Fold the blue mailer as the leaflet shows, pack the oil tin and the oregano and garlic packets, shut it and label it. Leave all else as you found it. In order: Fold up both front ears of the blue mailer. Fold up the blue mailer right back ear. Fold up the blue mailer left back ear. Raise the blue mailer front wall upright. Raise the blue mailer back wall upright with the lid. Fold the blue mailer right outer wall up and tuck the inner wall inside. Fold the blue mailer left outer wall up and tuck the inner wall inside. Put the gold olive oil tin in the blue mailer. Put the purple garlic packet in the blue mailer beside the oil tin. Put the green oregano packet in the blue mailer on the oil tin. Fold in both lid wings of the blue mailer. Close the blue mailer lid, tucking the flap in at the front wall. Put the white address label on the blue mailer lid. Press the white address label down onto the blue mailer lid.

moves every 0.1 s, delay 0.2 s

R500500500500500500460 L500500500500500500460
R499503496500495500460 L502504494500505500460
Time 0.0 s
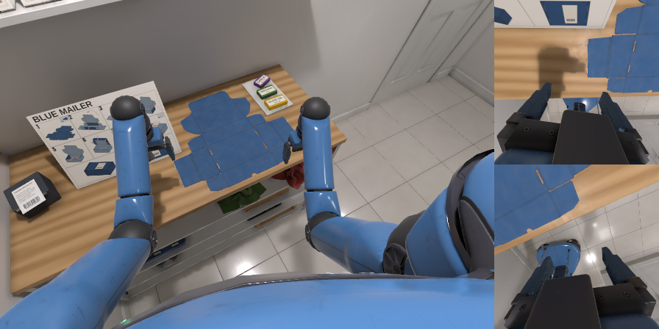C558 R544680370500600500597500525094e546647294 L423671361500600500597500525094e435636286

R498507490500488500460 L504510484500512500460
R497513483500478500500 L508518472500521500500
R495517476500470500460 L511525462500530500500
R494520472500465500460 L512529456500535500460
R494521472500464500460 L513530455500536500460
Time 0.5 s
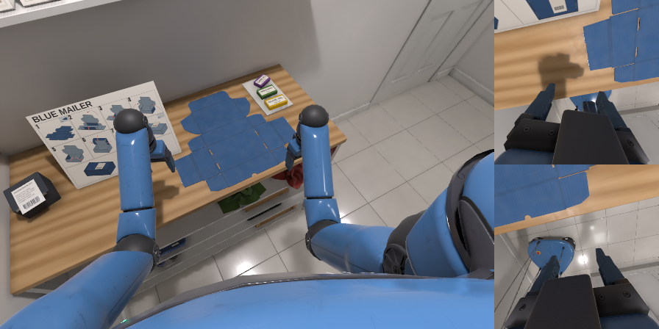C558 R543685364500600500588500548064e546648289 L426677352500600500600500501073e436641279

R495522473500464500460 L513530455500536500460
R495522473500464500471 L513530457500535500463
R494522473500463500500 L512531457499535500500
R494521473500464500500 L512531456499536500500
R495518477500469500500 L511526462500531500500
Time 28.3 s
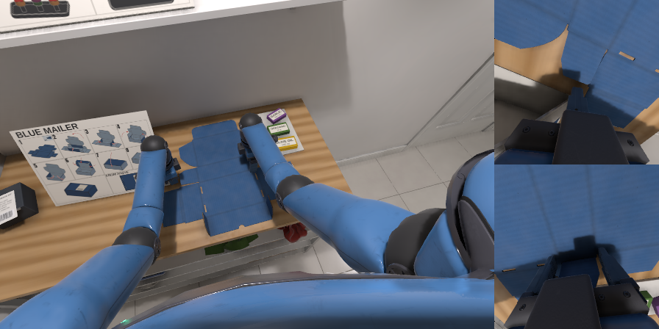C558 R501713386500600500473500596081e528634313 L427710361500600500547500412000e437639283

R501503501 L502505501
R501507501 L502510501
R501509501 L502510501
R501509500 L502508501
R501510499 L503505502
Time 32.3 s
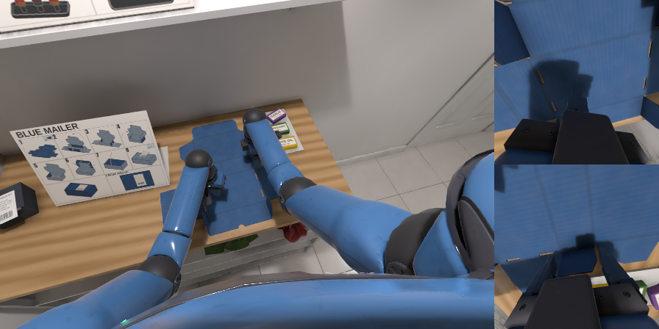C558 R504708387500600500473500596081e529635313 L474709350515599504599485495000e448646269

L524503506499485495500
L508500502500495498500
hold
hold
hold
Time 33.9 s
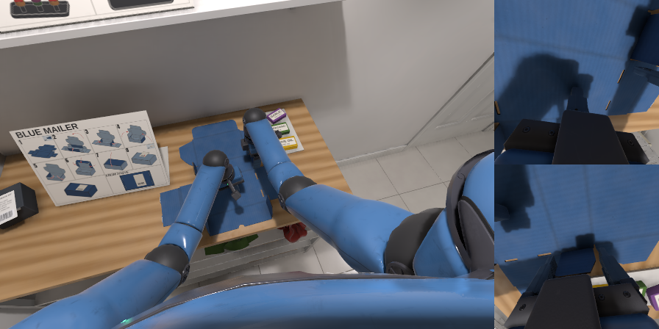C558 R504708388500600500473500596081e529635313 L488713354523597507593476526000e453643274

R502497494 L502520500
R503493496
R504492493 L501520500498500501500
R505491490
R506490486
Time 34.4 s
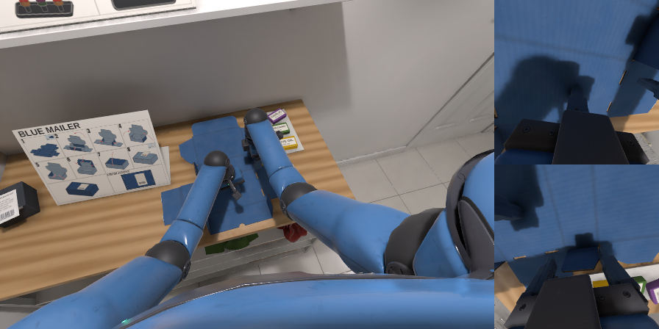C558 R505705386500600502473498596083e531637312 L489714357524597507593475526000e454642278

R506491484
R507494482
R508496481
R508498479
R508499478
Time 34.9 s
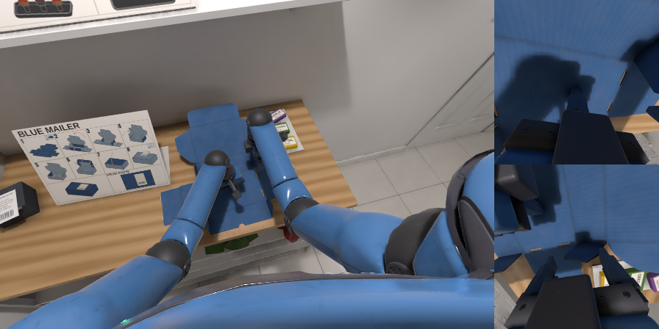C558 R508697379499600503473497596083e534642304 L489714357523597507593476526000e454642279

R509501476495500499500
R508502478495500499500
R505499488504500501500
R502495497514500504500
R503493494518500506500
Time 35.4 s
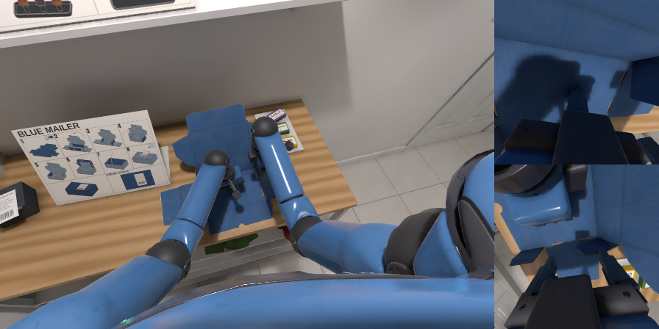C558 R511694366500600502473498596082e537647293 L489714357523597507593476526000e454642279

R505493485517500505500
R510496470509500503500
R514500458
R515503454498500500500
R515507455496500499500
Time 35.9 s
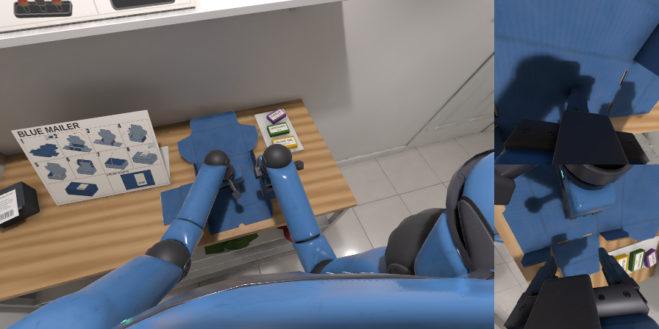C558 R514690354492596527474472592081e545653269 L488714357523597507593476526000e454642279

R511524470489500497500
R507541487482500495500
R503541499482500495500
R501531504486500496500
R501517505492500498500
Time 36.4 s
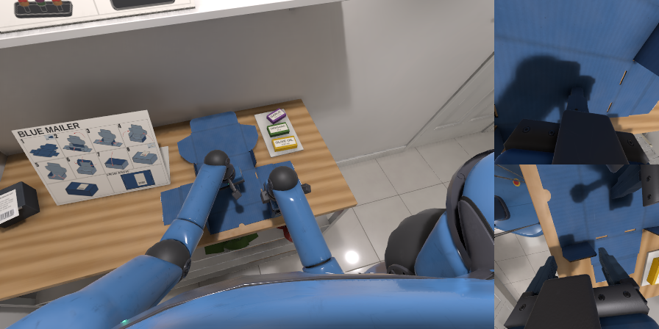C558 R520702336497599510473490596081e550652256 L488714357523597507593476526000e454642279

hold
hold
hold
hold
hold
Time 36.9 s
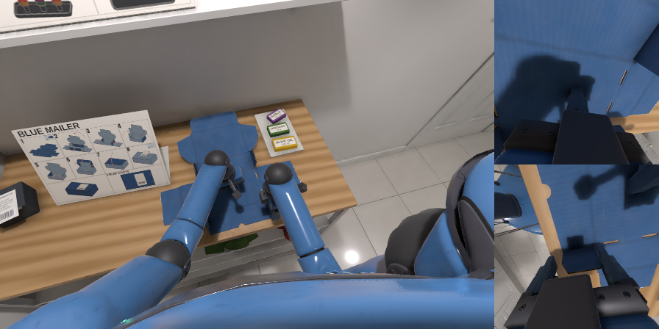C558 R520707336500600500473500596081e548653262 L488714357523597507593476526000e454642279

R500503505
R500504507
R500504508
hold
R501502505
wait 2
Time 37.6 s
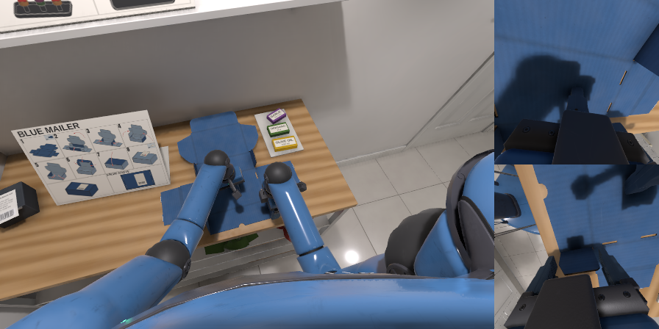C558 R520708337500600500473500596081e547653263 L489714357523597507593476526000e454642278

R499503506
R498504509499499500500
R498498512500499500500
R498491513501500501500
R498488513503500501500
R497486516505500501500
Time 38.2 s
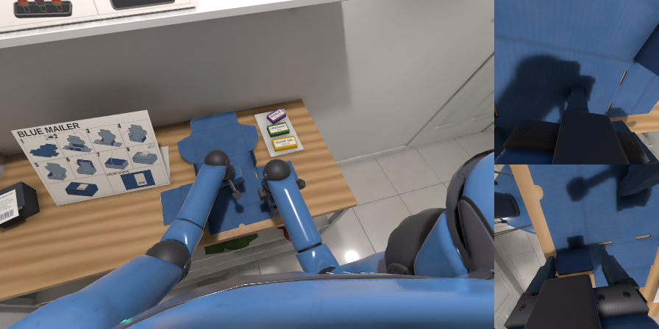C558 R519707339500600501472499596082e547653265 L489714357523597507593476526000e454642278

R496486519505500502500
R496486522506500502500
R495487524507500502500
R494489525507500502500
R494492527508500503500
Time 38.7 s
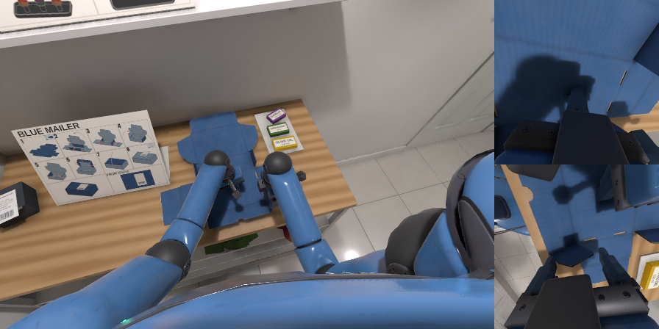C558 R517698345498600510473490596083e546653267 L488714357523597507593476527000e454642279

R494493529508500503500
R493496531508500502500
R493499532509500502500
R493502531508500503500
R494505528507501503500
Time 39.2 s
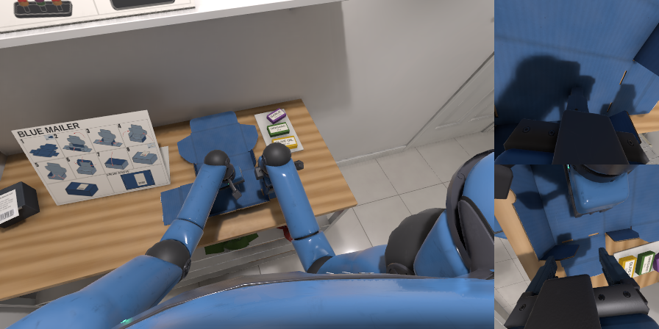C558 R514693357494597522473477593082e544652271 L488714357523597507593476527000e454642279

R495507523505501502500
R497508517504500501500 L502518500499501500540
R498507511 L501508500499501500540
L498495499499500501540
L488477494498500504540
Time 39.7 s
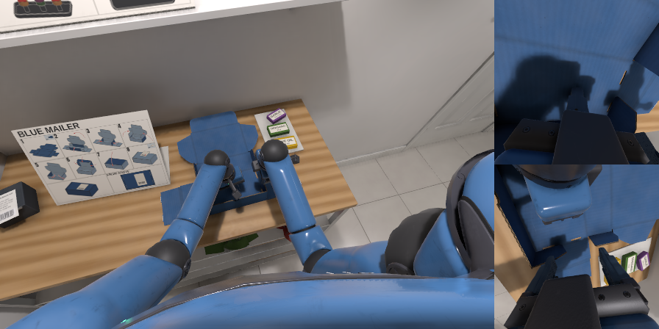C558 R511694366491595531474468591082e543652275 L488714357523597507593476526000e454642279

L476462490498501507540
L462460482498501509540
L450467477497500510528
L443480477496500511500
L443495481496500511460
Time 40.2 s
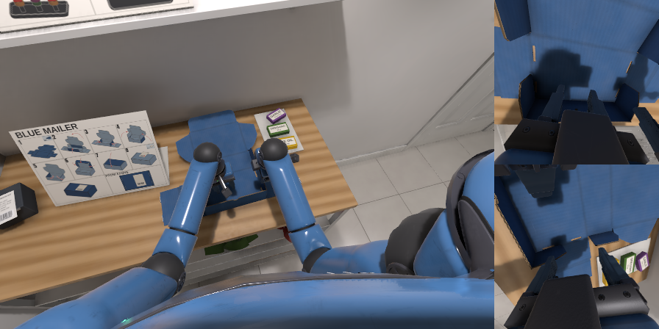C558 R511694366491595531474468591081e542652274 L475699349512599504596487526054e451645270

L460515488497500507460
L480530495499500503460
L494538498
L500538500500500500460
L502528501500500500471
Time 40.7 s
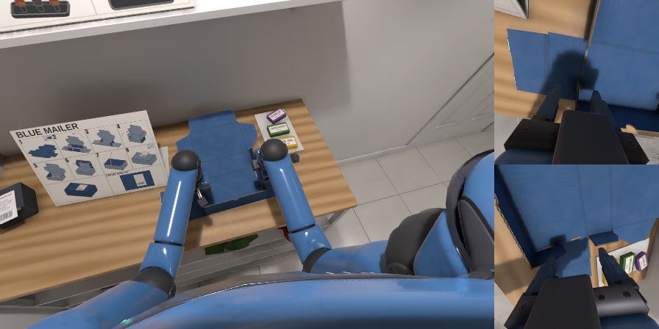C558 R511694366491594532474467591081e543652274 L455704342500600500596500527050e446648263

L502515502500500500471
L502506501
L500504500500500500500
hold
hold
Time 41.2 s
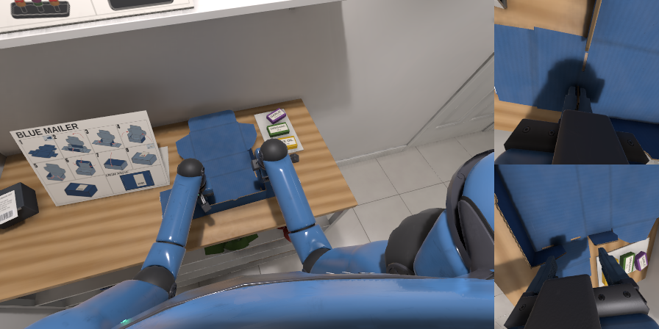C558 R511694367491594532474467591081e542652274 L456714343500600500596500527007e446648264

hold
R497500513500499500500 L498507502500500500500
R492496527500498500500 L498511504500499500500
R487497543499499499500 L498514503
R485502550495500498500 L497516503
R488514543488500497500
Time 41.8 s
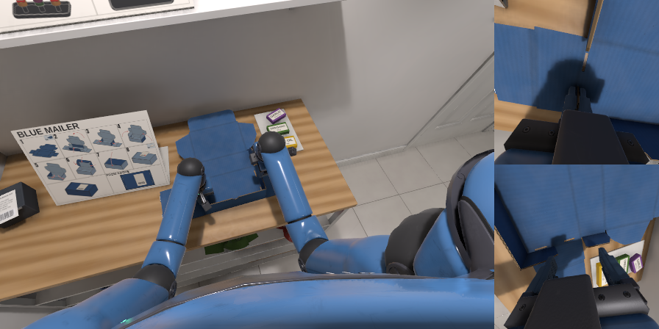C558 R508693375490595531473467590081e540651281 L456714344500600501596500529007e445648266

R492524529482500495500 L498515502
R496525515482500494500
R499522506484500495500
R501516501489500497500
R501509499
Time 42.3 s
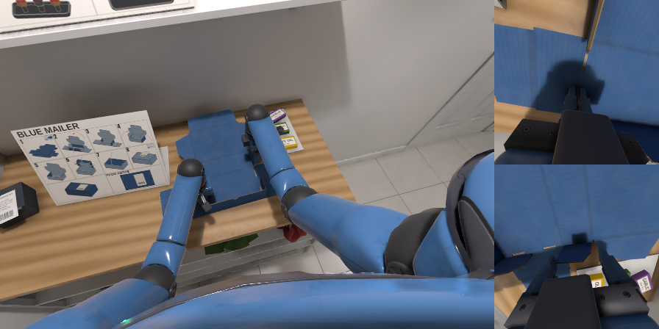C558 R504701390498600506471494596081e531639309 L456714344500600501596500529007e446648265

R503500492
R505489485
R505487482
R505490482
R506494481
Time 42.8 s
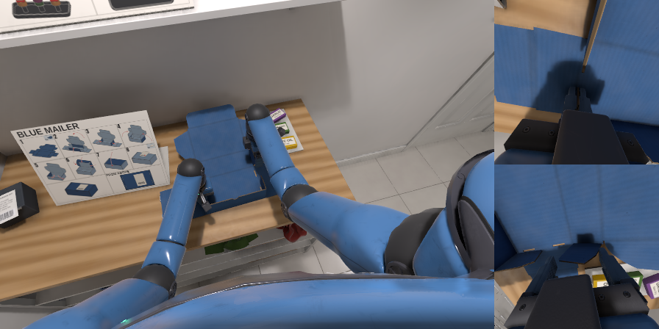C558 R506700384499600501471499596082e531638311 L456714344500600501596500529007e446648266

R507497479498500499500
R507500477497500499500
R507502476495500498500
R507505477495500498500
R507508478
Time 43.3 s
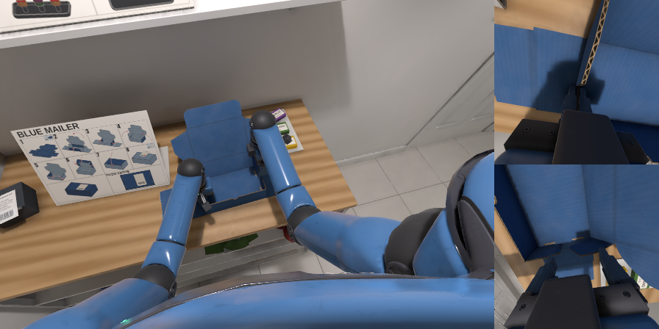C558 R510695372500600500471500596082e534645299 L456714344500600501596500529007e446648266

R506512482
R504514488 L498514502499500500520
R502512494 L498509502
L498503502
L498500502
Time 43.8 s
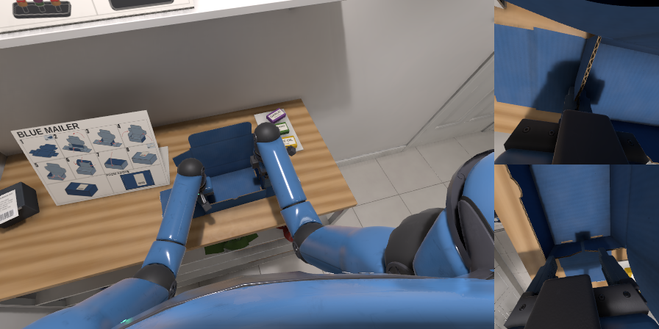C558 R513698363501600498471502596081e537648290 L456714344500600501596500529007e446648266

L498499502
L498499506
L497500512499500500473
L497501512
hold
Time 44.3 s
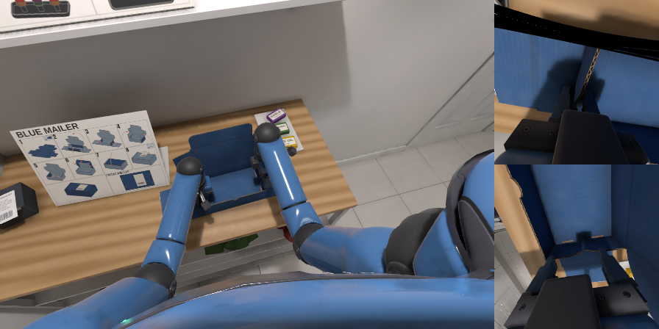C558 R513698361501600497472503596081e538649288 L455714345500600500596500529027e446648266

hold
L500500502
hold
L500501502
L500505502
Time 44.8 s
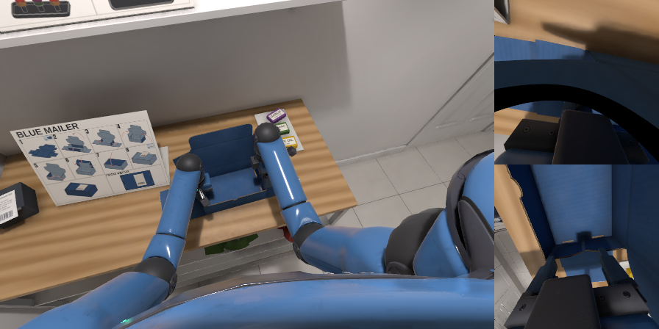C558 R513698361501600497472504596081e538648288 L455714347500600500596500529007e446646269

R501508501499500500460 L500511502
R507504504501507500460 L500513502
R517497510502517500460 L499513501
R533499515502531500500 L499513501
R546505518501543500460
R551515519500550500467
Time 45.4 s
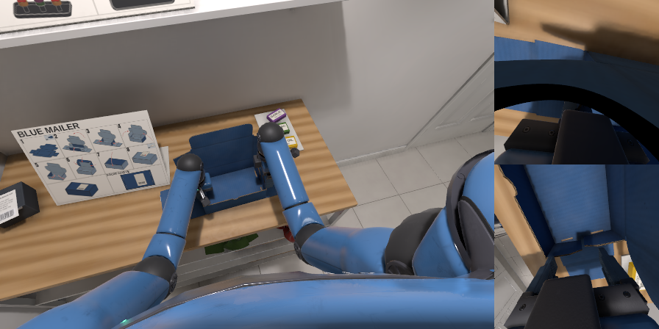C558 R517697363500600498484502599079e539649289 L455714348500600501596500529007e446646270

R550521521500551500500
R547524524500552499500
R546526525500552499500
R539524522500544499500
R529518517500533499500
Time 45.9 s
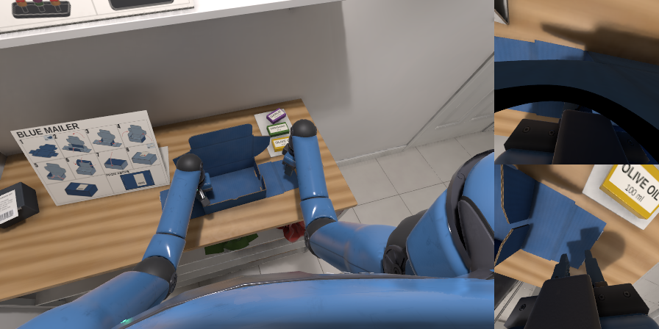C558 R543704372499600500568501573032e545648293 L455714348500600500596500529007e446646270

R516511511500520500500
R505505506
hold
R499501503500500499500
hold
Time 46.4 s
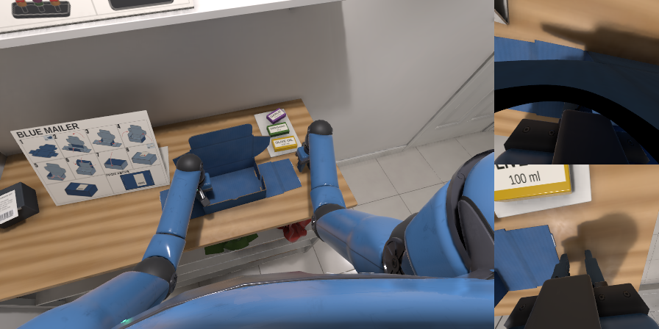C558 R556712378499600500596501529032e550645300 L455714348500600500596500529007e446646270

hold
R498506502
R496512501
R495512501499500499500
R495508501
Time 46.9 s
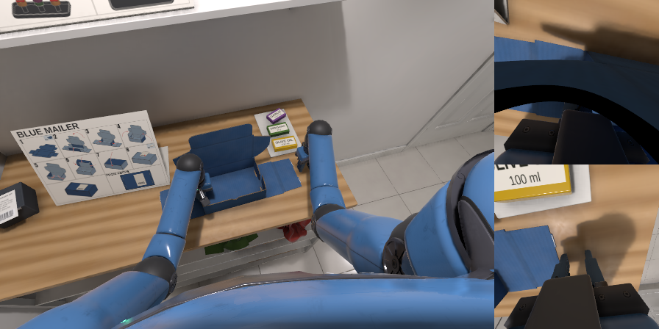C558 R556713379499600500596500529032e549645300 L455714348500600500596500529007e446646270

R494503501
R491503500
R492499501
R495494501
R494487501
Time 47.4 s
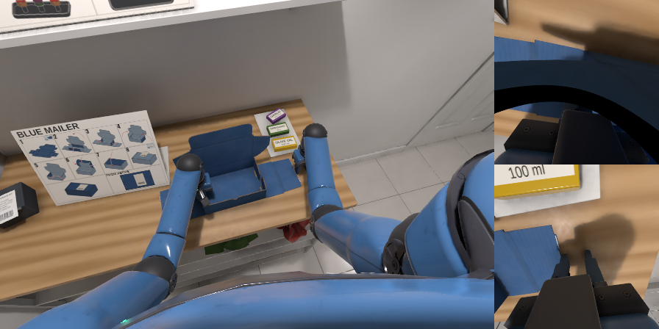C558 R553715378500600500596500529031e548645300 L455714348500600500596500529007e446646270

R491481500
R488481499
R486484499
R495497501
R509513506
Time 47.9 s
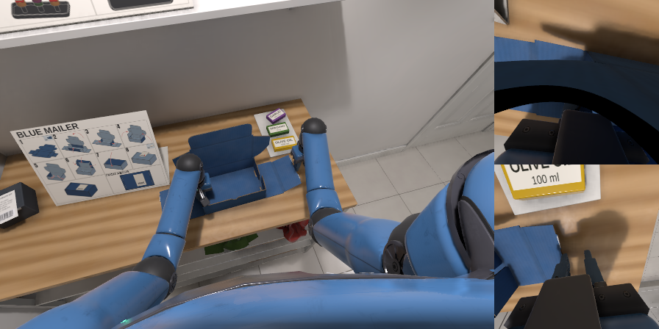C558 R551707377501600500596499528030e547646298 L454714348500600500596500529007e445646270

R513525507
R509529506
R505521504
R501509502
hold
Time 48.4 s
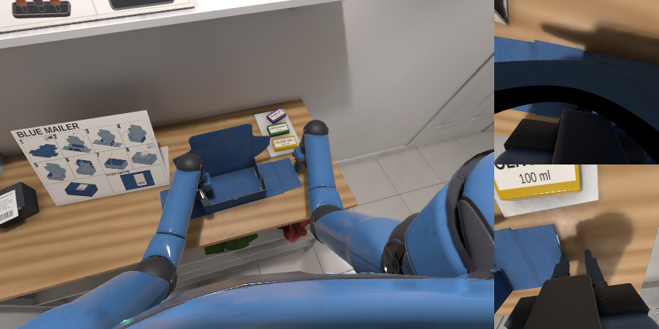C558 R554713378500600500596500529032e549645300 L455714348500600500596500529007e446646270

hold
hold
hold
hold
R499501501
hold
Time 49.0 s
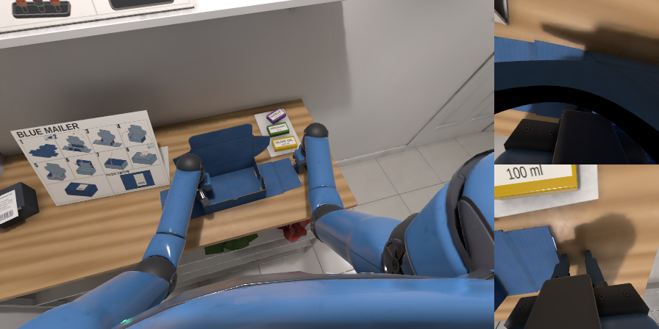C558 R554715378500600500596500529032e549645300 L455714348500600500596500529007e446646270

hold
hold
R496503502
R492503501500501501500
R492498500498501506500
R493493501496500512500
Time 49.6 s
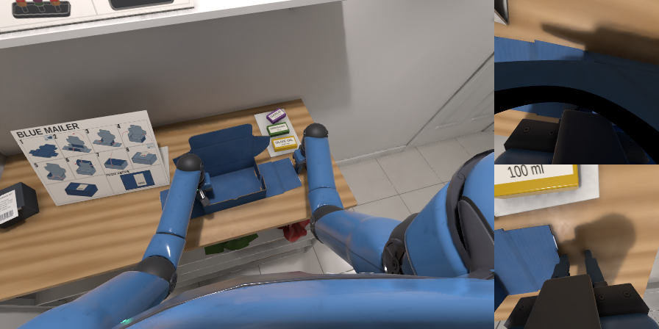C558 R554715377500600500596500529032e549645299 L455714348500600500596500529007e446646270

R490490500494500517500
R486488498493500520500
R480488497494500521500
R474491495494500518500
R465495495
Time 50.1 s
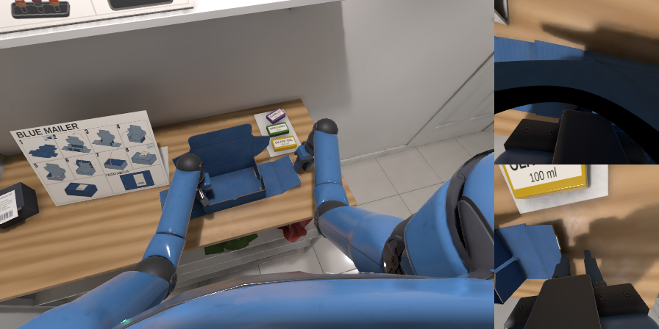C558 R550710376478597493593523527030e551644303 L454714348500600500596500529007e445646270

R460500497500500500500
R463510500502500494500
R468520502502500491500
R478522502503501489500
R485520501504501488500
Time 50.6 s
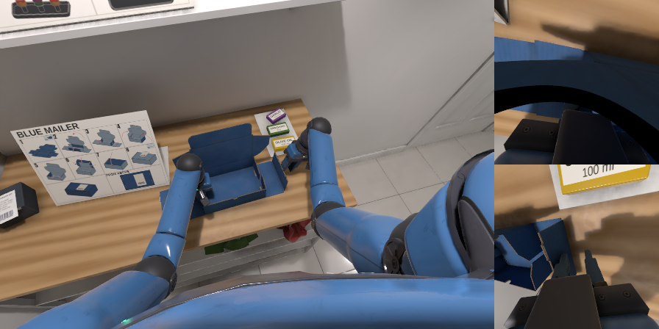C558 R534707374467594490590534527031e548644301 L454714348500600500596500529007e446646270

R487513501503500492500
R487505500501500498500
R491498500498500505500
R495492501497500511500
R496486501496500516500
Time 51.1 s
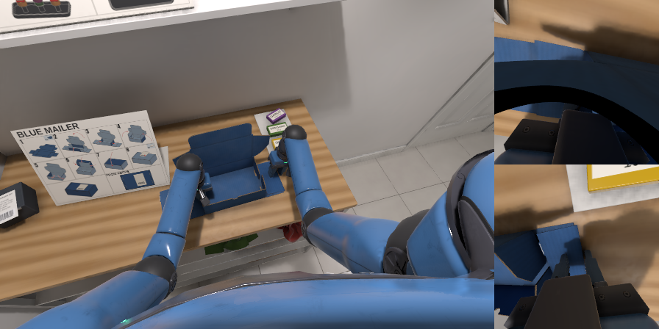C558 R525714373482598495594519528032e543646298 L455714348500600500596500529007e446646270

R494482501495500521500
R492479500495500522500
R488478499496500521500
R482479497497500515500
R477482496499501508500
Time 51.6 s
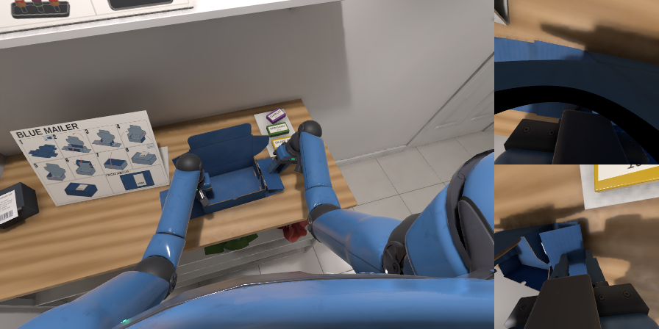C558 R523705372454588489584547525033e547645300 L454714348500600500596500529007e445646270

R472486495502501503500
R470492494504501498500
R475500495508502491500
R482509497512503485500
R489517499518505481500
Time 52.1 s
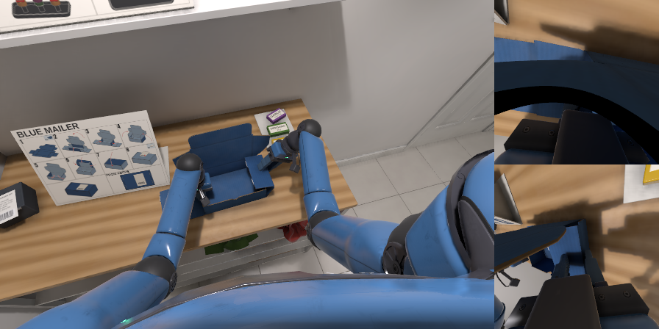C558 R511696369444582491578557525032e546647295 L455714348500600500596500529007e446646270

R494522501523506479500
R498525502525506479500
R501525503525506481468
R504521504520504490500
R507516506513501498500
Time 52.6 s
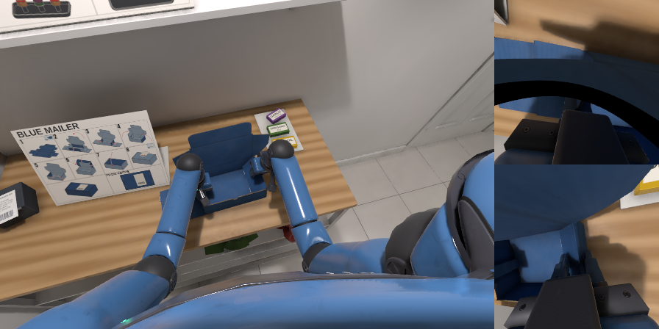C558 R506703367476593527594515530032e543652276 L455714348500600500596500529007e446646270

R507514505506500500500
R505514504
R503516503500501499500
R502519503
R502525503 L499511500
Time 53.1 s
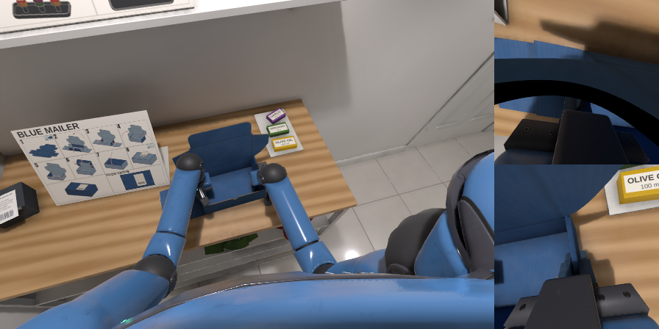C558 R509708369485586548596501529014e545653267 L454714349500600500596500529007e446646271

R502529502 L499509501500501500500
R502526502
R502521501
hold
hold
